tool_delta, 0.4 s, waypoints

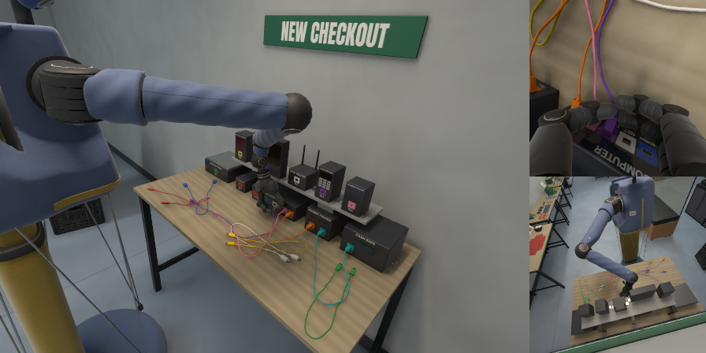R 86 751 1132, 29 95 -13, -82 32 47, 0, tips 0 -13 159, 15 5 160, -15 12 160. Base. Camera 787, 3 45 89, 100 -6 0

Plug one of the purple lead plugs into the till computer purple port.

R488497499500500500500t500503498i500498498m500497498 B500500500
